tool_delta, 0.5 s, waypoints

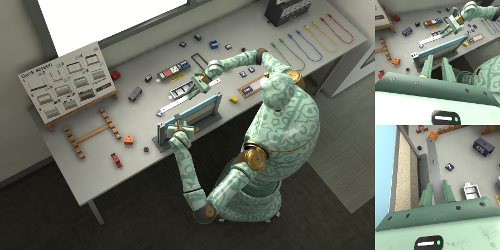R 139 1734 1088, -63 65 -43, -56 1 83, 25. L 85 1499 788, 5 64 76, 100 -1 -6, 23. Base. Camera 2642, 7 88 46, 100 -8 0

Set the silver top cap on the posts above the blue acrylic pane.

R657465508499500499475 L500500500 B500500500
